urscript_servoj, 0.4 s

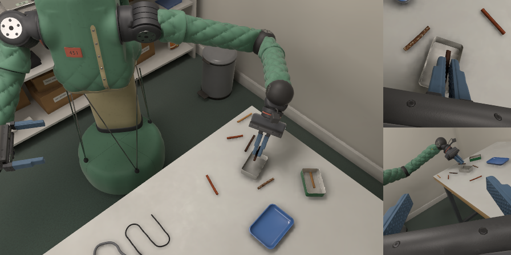R joints 41 21 -14 117 -71 76 -24, 656 -51 260, -14 99 -7, 99 13 -10, 110. L joints -22 71 35 117 -89 67 -18, 631 591 70, 56 -37 -74, -55 -84 0, 7. Torso joints 509. Camera 1217 294 949, -63 8 -77, 12 99 0
servoj([0.7141, 0.3736, -0.2379, 2.0409, -1.2344, 1.3279, -0.4119]) # right
rq_move(0) # right
servoj([-0.3880, 1.2370, 0.6142, 2.0420, -1.5459, 1.1765, -0.3106]) # left
rq_move(239) # left
set_torso([0.509])

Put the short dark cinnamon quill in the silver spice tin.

servoj([-0.3709, 1.2493, 0.5888, 2.0013, -1.4752, 1.1897, -0.4303]) # left
